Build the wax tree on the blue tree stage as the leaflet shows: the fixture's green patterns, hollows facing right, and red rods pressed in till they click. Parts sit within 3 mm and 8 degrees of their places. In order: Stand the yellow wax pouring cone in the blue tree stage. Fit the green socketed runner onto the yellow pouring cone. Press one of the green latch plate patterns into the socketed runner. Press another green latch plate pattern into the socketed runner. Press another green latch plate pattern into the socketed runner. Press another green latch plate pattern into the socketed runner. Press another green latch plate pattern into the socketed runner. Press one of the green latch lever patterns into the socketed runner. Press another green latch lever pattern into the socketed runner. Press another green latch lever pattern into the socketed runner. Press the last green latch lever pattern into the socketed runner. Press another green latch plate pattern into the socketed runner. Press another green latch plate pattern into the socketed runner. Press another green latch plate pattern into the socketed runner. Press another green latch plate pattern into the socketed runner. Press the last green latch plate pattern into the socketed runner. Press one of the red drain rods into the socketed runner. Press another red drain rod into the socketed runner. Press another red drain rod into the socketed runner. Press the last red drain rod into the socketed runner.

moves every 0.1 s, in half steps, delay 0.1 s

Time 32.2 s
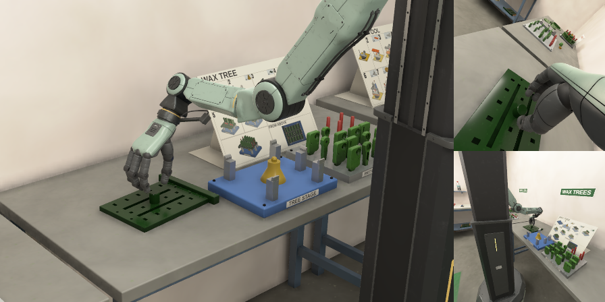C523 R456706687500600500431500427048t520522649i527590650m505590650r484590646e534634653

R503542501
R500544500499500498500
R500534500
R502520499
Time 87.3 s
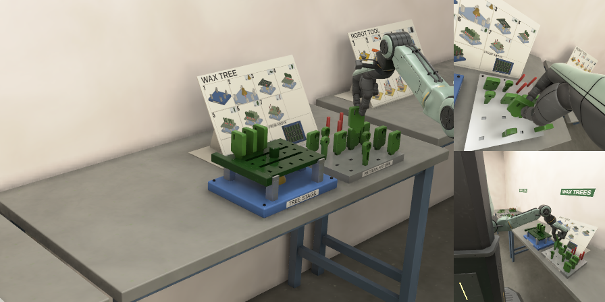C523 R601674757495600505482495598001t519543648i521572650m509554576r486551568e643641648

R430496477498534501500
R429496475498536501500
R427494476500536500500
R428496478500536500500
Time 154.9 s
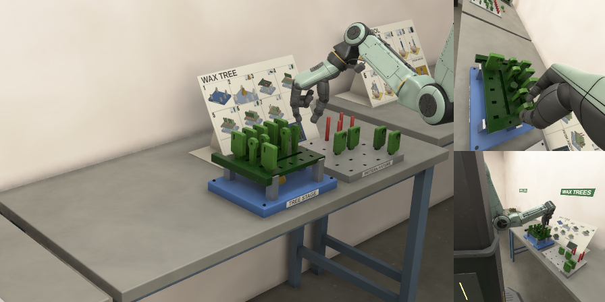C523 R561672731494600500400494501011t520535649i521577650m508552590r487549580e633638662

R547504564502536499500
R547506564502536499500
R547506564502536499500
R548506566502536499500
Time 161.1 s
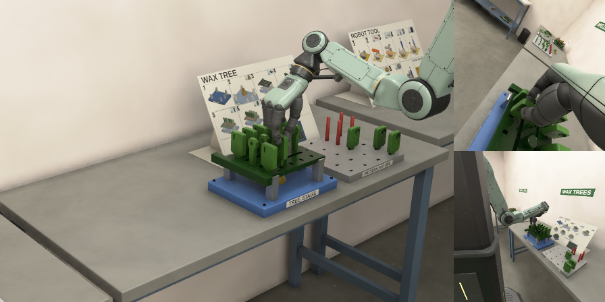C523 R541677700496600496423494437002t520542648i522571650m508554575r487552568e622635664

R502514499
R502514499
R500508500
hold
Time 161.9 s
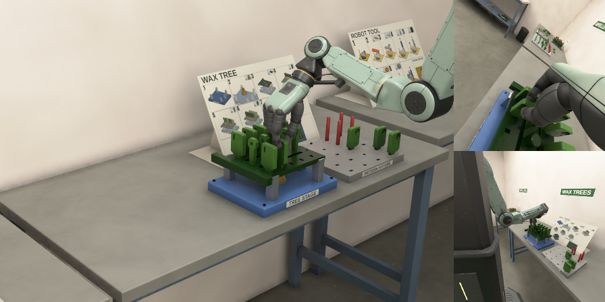C523 R541680700494600497422493438002t520542648i522571650m508554575r487552568e623636663

R500504500t503517495i502484494m500499502r500499501
R500508500t504526490i504475489
R500510500t504528489i505472488m500500501
R500510500r500500499
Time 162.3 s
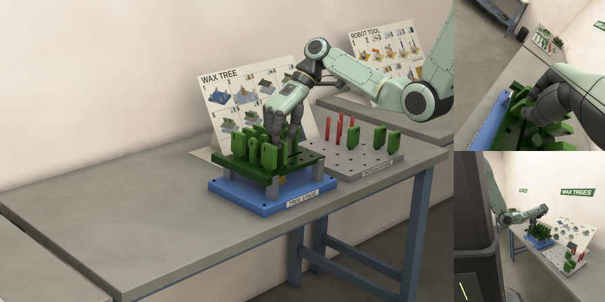C523 R541681700494600497422493438000t520543648i522570649m508553577r487551568e623636663

R502516499t504528489m500500499
R502522499m500500499
hold
R500520500
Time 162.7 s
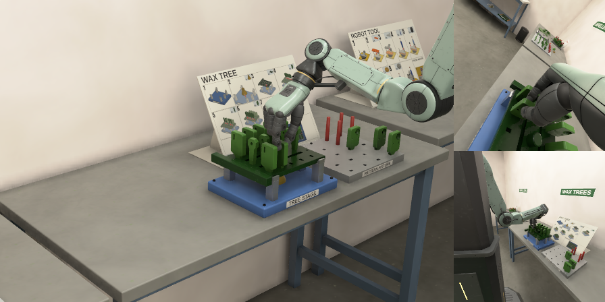C523 R541681700493600497422493438000t520543648i521570649m508554576r487551567e623636663

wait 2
R498514501t501514495i502486495
R497508499t500499500i500499500
R498504501i500501500
R500500500
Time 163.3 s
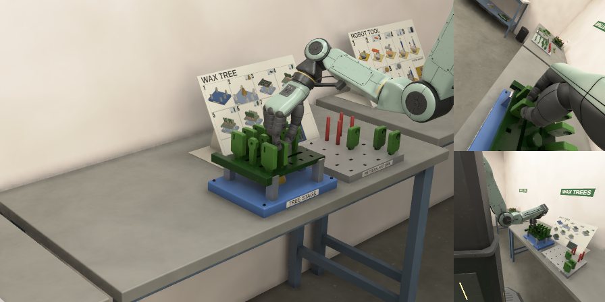C523 R541681700494600497422493438002t520541648i521571650m508554576r487551567e623636663

R500498500t500501500i500501500
Rt500500499
R500492500t500497500i499503500
R500484500i499503499
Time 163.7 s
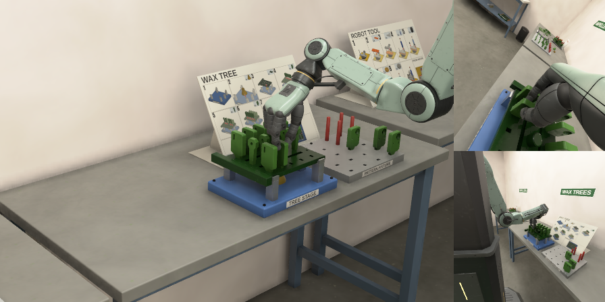C523 R541681700494600497422493438004t520540648i521573650m508554576r487551567e623636663

R502470505
R510460513500502500500t500497500i500501500m500499506r500498505
R526466532500510500500i500501501m500499505r500497508
R542478553500520500500m500499509r500497508
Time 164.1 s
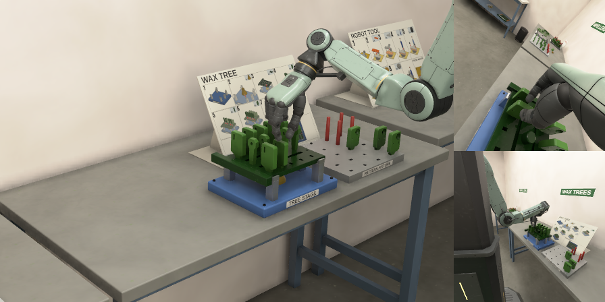C523 R544673704494600498420493441009t520536648i521577650m508553580r487549572e624636664

R549490564499528498500m500500505r500499507
R550500565499534498500m500501505
R550506565500536500500i500501500m500500503
R548508566502536499500t500499501m499500503
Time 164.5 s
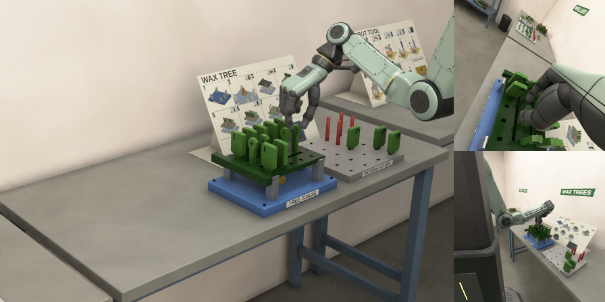C523 R554672717493600498409493459010t520536648i521577650m508553586r487548579e628636665

R549510564501536497500r500500501
R549512564501536497500m500500502
R547512564502536499500
R548510566502536499500m500500501
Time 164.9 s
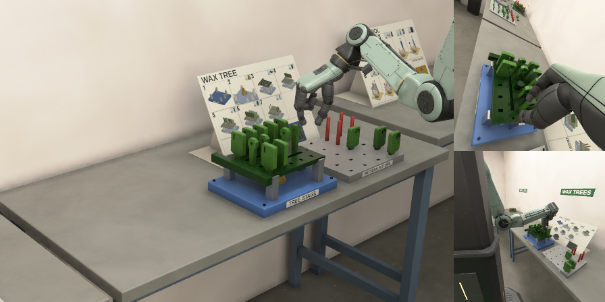C523 R565674731494600499401494486011t520535649i521578650m508552589r487548580e633637665

R549510564502536499500
R549510564502536499500
R549512564502536499500
R547510564502536499500
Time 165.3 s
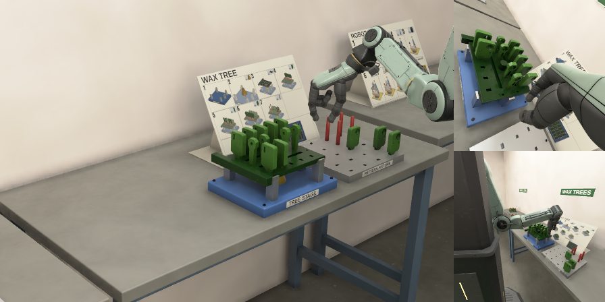C523 R576677746494600501401494514011t520535649i521578650m508552589r487548580e637637666

R548510566502536499500
R548510566500536500500
R547512564499536498500
R547514564501536497500
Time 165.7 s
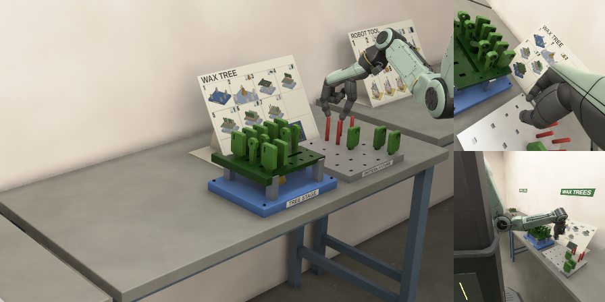C523 R586679760494600502409494541011t520535649i521578650m508552589r487548580e639637668

R547516564504536498500
R546520563502536499500
R545532561502536499500
R541544556502534499500
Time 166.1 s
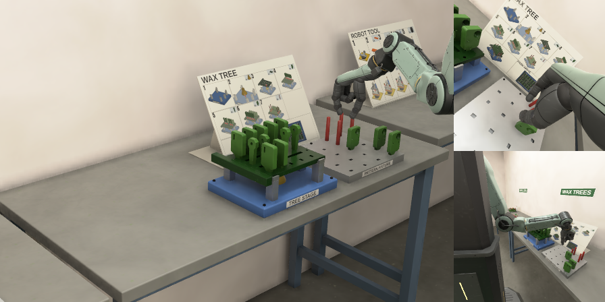C523 R597684775495600503423495564011t520535649i521578650m508552589r487548580e640635672

R531556543502526499500
R520562528502514499500
R508556512
R502542504
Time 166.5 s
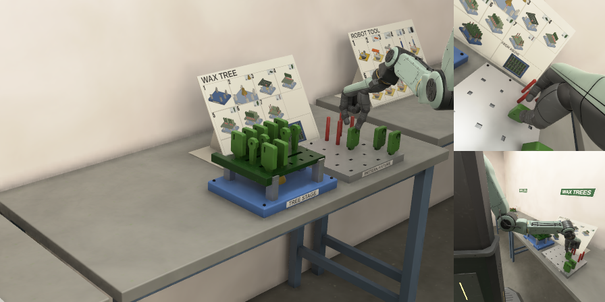C523 R604696783496600503435495576011t520535649i521578650m508552589r487548580e641634676

R499522498
R499506498
hold
hold
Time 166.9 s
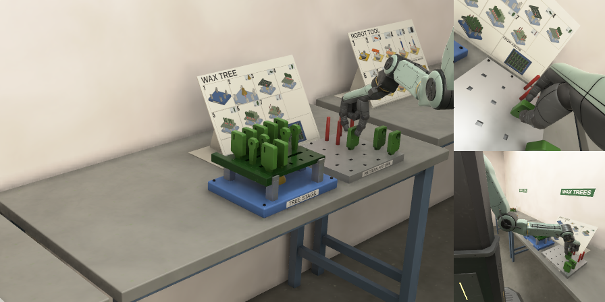C523 R603700783496600504435494576011t520535649i521578650m508552589r487548580e641634677

R500502500t500505500i500497500
R502502499t500506500i500495500
Rt500506500
Rt500506500i500495500
Rt500506499i501495500
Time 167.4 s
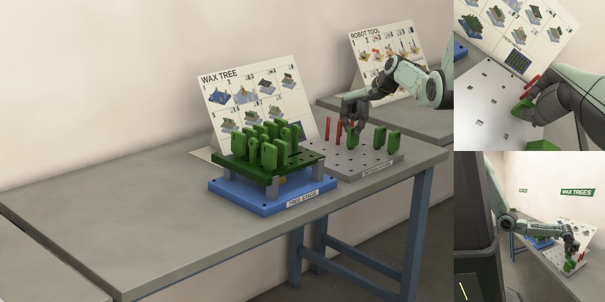C523 R604701783496600504435494575004t520540649i521574650m508552589r487548580e641634677

Rt500502499i500498499
Rt500505498i501495498m500500499r500501499
Rt500509497i501491497m500500496r500500496
Rt501511497i502491497
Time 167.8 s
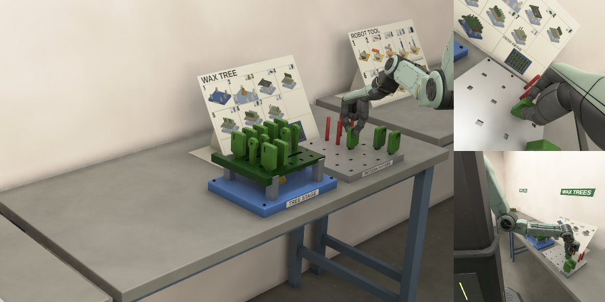C523 R604701783496600504435494575002t520542649i521572650m508553589r487548579e641634677

R500496500i501491497m500500496r500500496
R499480498m500500496r500500497
R497460493m500500496r500500497
R482448475500492500500m500500496r500500497
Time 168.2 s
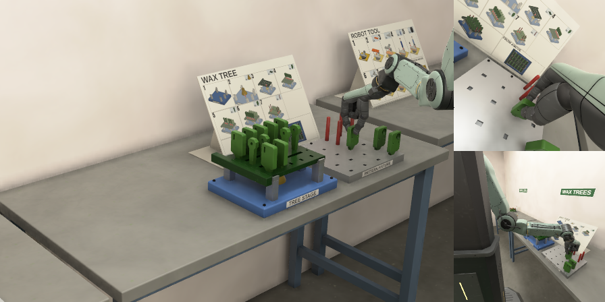C523 R604699783496600504435494575001t519543649i521572650m508553584r487548574e641634676

R468446455499482498500
R462450445499474498500m500500496r500501497
R458458442500466500500
R456464441498464501500m500500497r500501497
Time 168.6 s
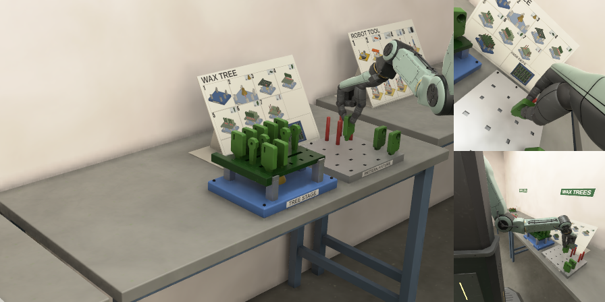C523 R598687775497600504426494567001t519543649i521572650m508553580r487549571e641636671

R455466439498462501500m500501498r500501498
R455468439498462501500
R454470437496462502500t502510497m500501499r500502499
R456470437498462501500
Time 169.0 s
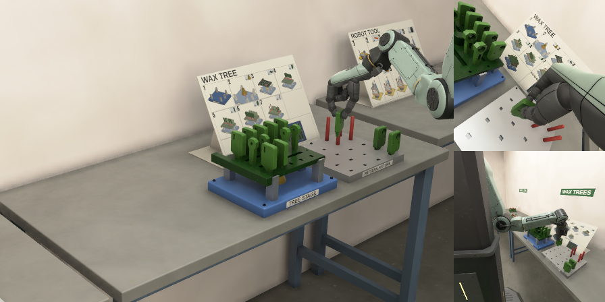C523 R588679761495600504410494544001t519543649i521572650m508554576r487550568e639637668

R456468437497462499500
R455468439497464499500
R453468440498464501500
R455470439496462502500
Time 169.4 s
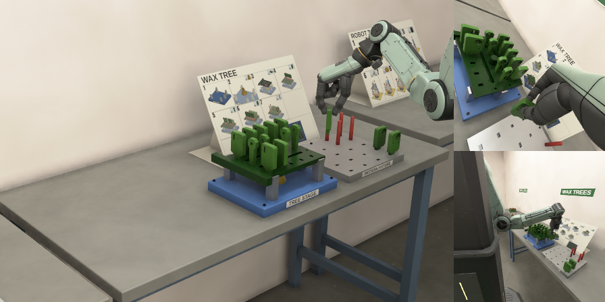C523 R578672748495600502402495518001t520543649i521572650m508554576r487552567e637637667

R455468439498462501500
R454468437498462501500
R454470437497464499500
R454470437497464499500
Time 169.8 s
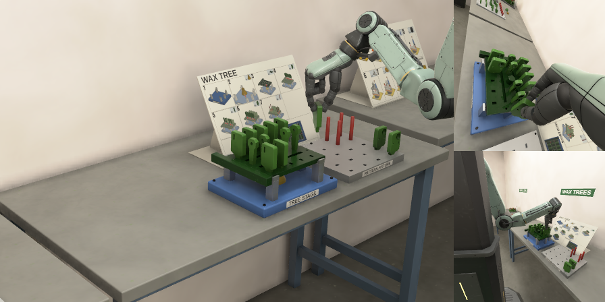C523 R568665734495600501401495489001t520543649i521572650m508554576r487552567e634636667

R452472438498462501500
R451480436496462502500
R453492436496464502500
R455514439498464501500
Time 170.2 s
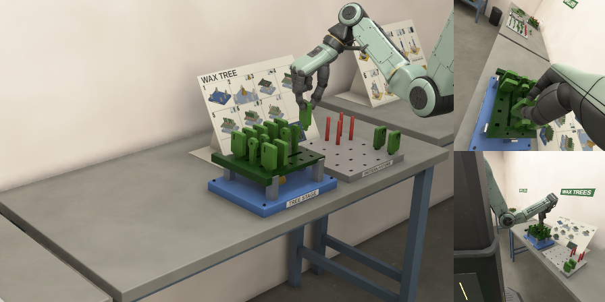C523 R557659718495600498409495459001t520543649i521572650m508554576r487552567e627635668

R460536446498464501500
R471556460498472501500
R484566479500482500500
R493560490
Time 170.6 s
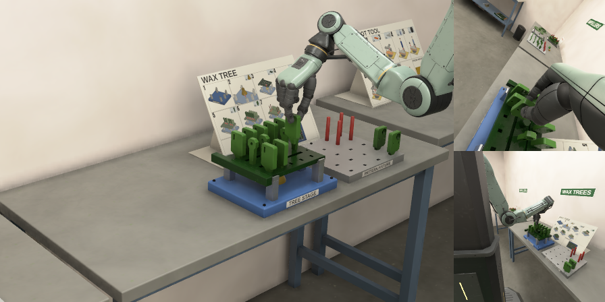C523 R549669708496600497421495439001t520543649i521572650m508554576r487552567e623634667

R500542496498498501500
R502520499
hold
hold
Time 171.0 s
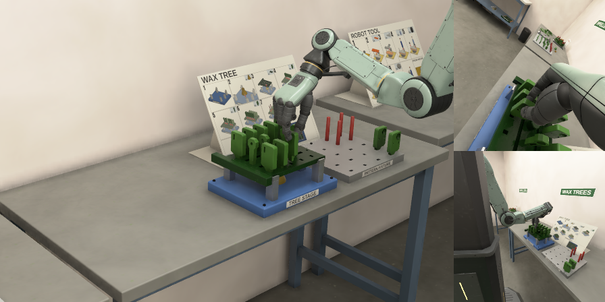C523 R549677707496600496423495437001t520543649i521572650m508554576r487552567e624635666

R503506501502498504500
R505510502502496505500
R504510500
R502508499
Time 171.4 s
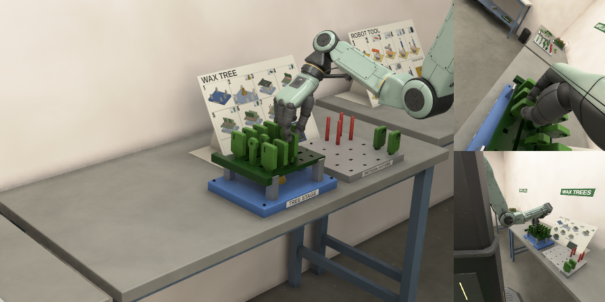C523 R549678707494600497424494436001t520543649i521572650m508554576r487552567e625635666

R502508499
R500510500
hold
hold
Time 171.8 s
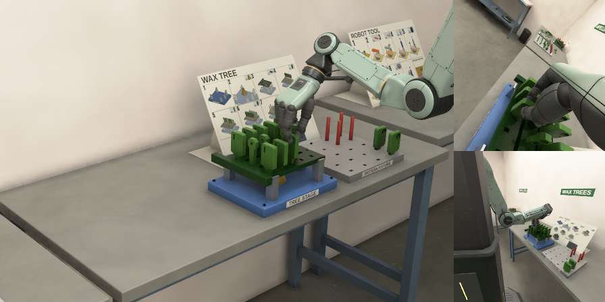C523 R549679707494600497424493436001t520543648i521572650m508554576r487552567e625635666

R499500498
R499492498
hold
R500496500
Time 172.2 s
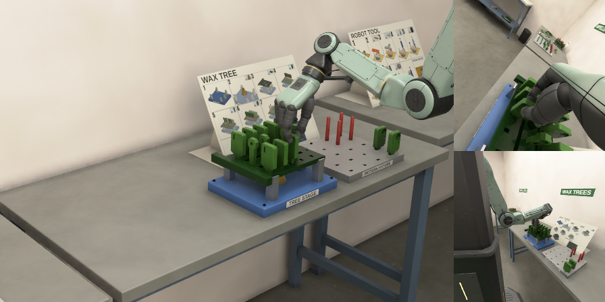C523 R549679707494600497424493436001t520543649i521572650m508554576r487552567e625635666

hold
hold
R500498500498500501500
R502498499
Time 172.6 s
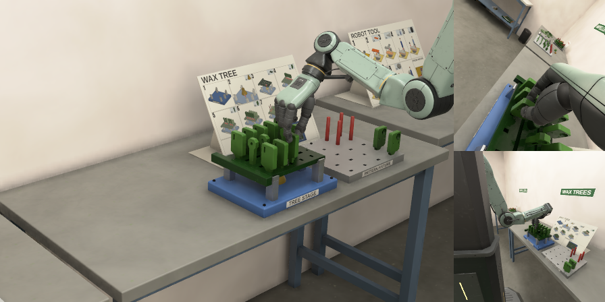C523 R549678707494600497424493436001t520543649i521572650m508554576r487552567e625635666

R502500499
R500504500
R500508500
R500510500
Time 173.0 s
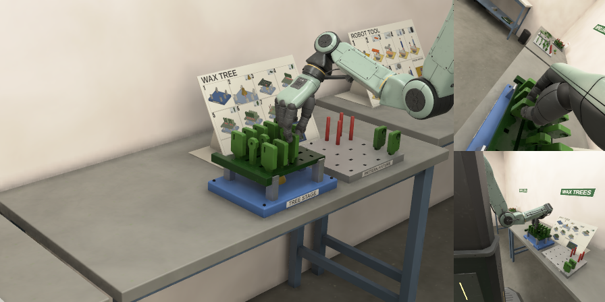C523 R549678707493600496424493436001t520543649i521572650m508554576r487552567e625635666

R500508500
hold
hold
hold
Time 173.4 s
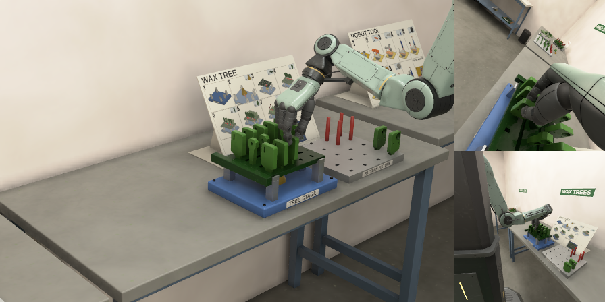C523 R549680707494600496424493436001t520543649i521572650m508554576r487552567e625635666

R500502500t502517494i503483494m500499501r500500501
R500508500t504526490i505474490
R500510500t504529488i505472488
R502512499i503472488m500500499
R501516497r500500499
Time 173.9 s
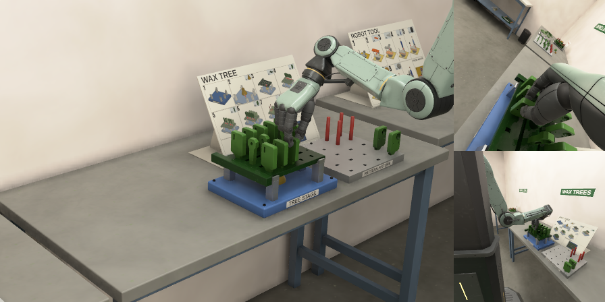C523 R549681707493600496424493436000t522544648i526571650m508553577r487552568e625635666

R501520497
R501522497
hold
hold
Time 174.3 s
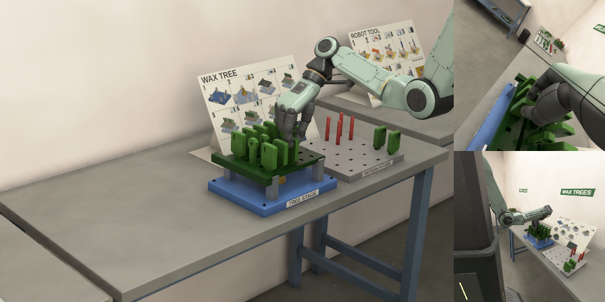C523 R549682707493600497424492436000t521544648i524571650m508554576r487552567e625635666

hold
R501514497t501514495i501485495
R501508497t501500500i500499500
R501504497t500499500i500501500
R501502497
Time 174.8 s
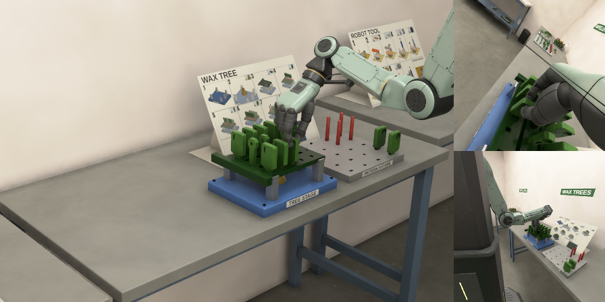C523 R549681707493600496424492436001t521543648i524572650m508553576r487552567e625635666

R501500497t500500499i500500499
R501496497i500501500
R500492500t501497500i500504500
R500486500t501496500
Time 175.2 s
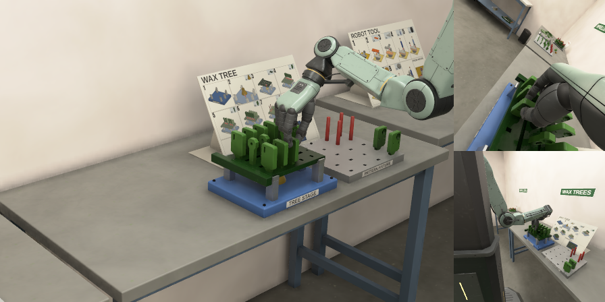C523 R549681707494600496424493436004t520541648i524575650m508553576r487552567e625635665

R504470505i500502500
R514460511500502500500t499497500i498500500m500499506r500498505
R534468526500510500500m500499507r500497508
R554482541500520500500t499498501i498500500m500501508r500497508
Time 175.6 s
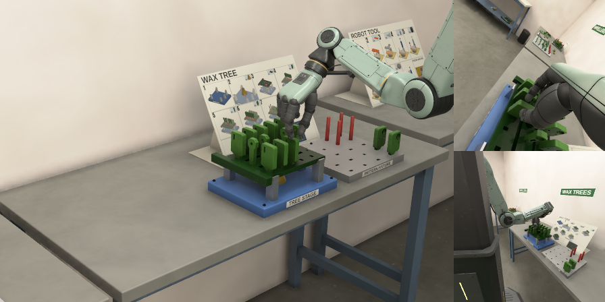C523 R552674709493600497423493437008t521537648i523577650m508553579r487550570e625635666

R564496550500530500500i498500500m500500507r500499506
R565506552500534500500m500500503r500500504
R564510550500536500500i499500500m500500503r500500503
R562514549502538499500m500500503
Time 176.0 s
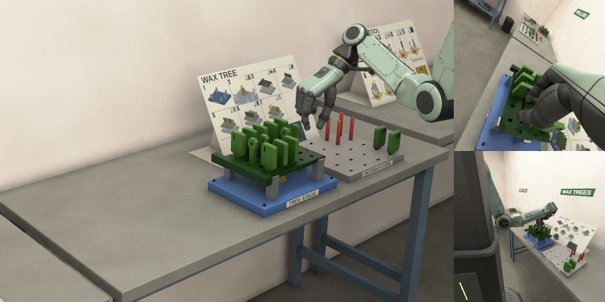C523 R568674722492600498409492460010t520535649i521577650m508553587r487548579e634637664

R562516549504536498500
R562516549501536497500
R562516549501538497500
R562516549502536499500
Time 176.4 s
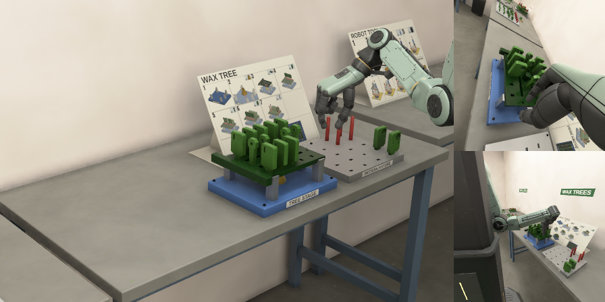C523 R580677731492600500402492484010t520535649i521577650m508553589r487548579e638638661

R563516551504536498500
R564516550503538497500
R562516549501536497500
R562516549502536499500
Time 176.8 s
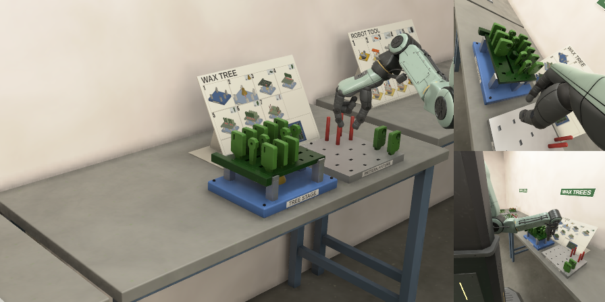C523 R594681742494600503401493512010t520535649i521577650m508553589r487548579e643639659

R563516551504538498500
R563516551503538497500
R562516549501536497500
R560516550501536497500
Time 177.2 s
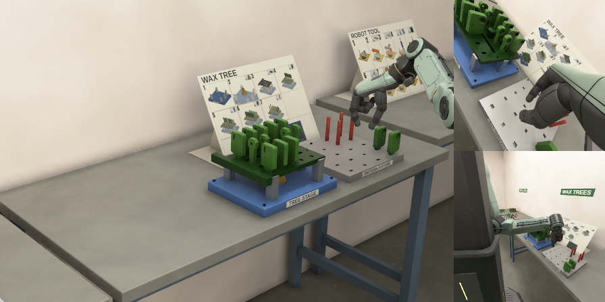C523 R608684754495600505408494540010t520535649i521577650m508553589r487548579e645639658

R561516551501538497500
R560518550501536497500
R563522551503536497500
R562526549503534497500
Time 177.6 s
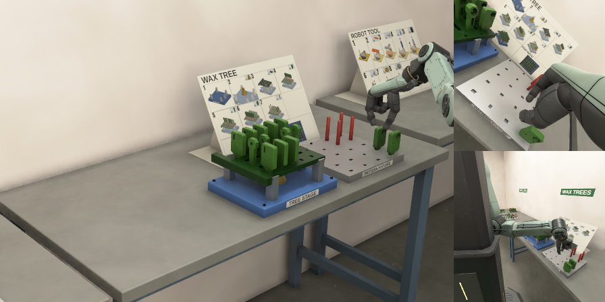C523 R622688765498600506423495564010t520535649i521577650m508553589r487548579e647639660

R556534545502526499500
R546542538502516499500
R525544521
R508540507
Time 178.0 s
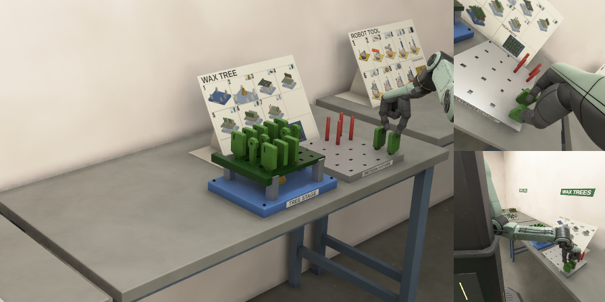C523 R634698774499600506435495576010t520535649i521577650m508553589r487548579e649638665

R498522501
R497506499
hold
hold
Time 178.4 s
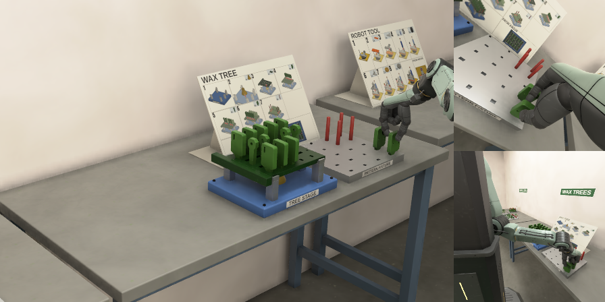C523 R634700774500600507435495576010t520535649i521577650m508553589r487548579e649638665

R502500499t499503500i500499500
Rt499506500i500496500
R502500499i501495500
Rt500506500i500495500
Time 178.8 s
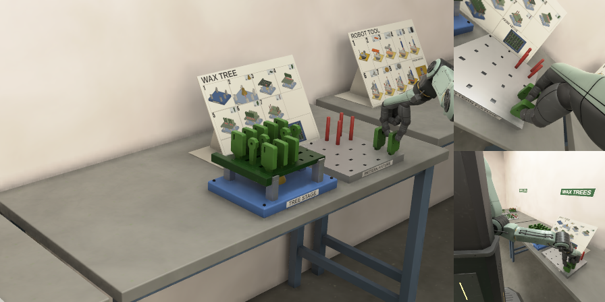C523 R634701774500600507435494576005t519539649i521575650m508553589r487548579e649638665

Rt500505500i500495500
Rt500502499i500498499
Rt501505498i501495498m500500498r500500499
Rt501509497i501491497m500499496r500500496
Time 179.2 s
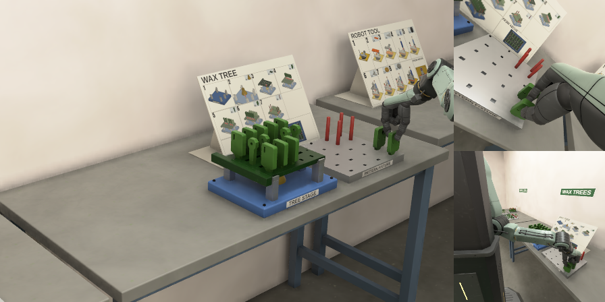C523 R634700774500600507435494576002t519541649i521572650m508553589r487548579e649638665

Rt501510497
R500496500t501510497i501491497m500500496r500500496
R499480498m500500496r500500497
R493462494500498500500t501510497m500500496r500500497
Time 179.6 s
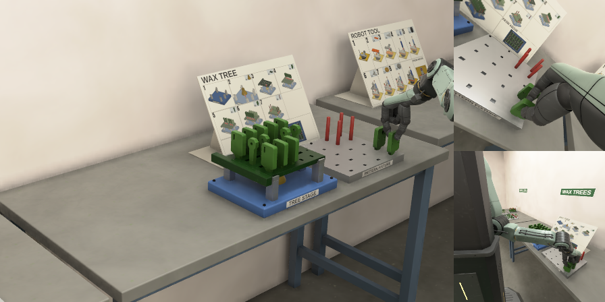C523 R634700774500600507435494576000t519542649i521571650m508552584r487548575e649638665

R476454482500492500500m500500496r500501497
R458456466500484500500
R448466458500474500500m500500496r500501497
R445474457498466501500
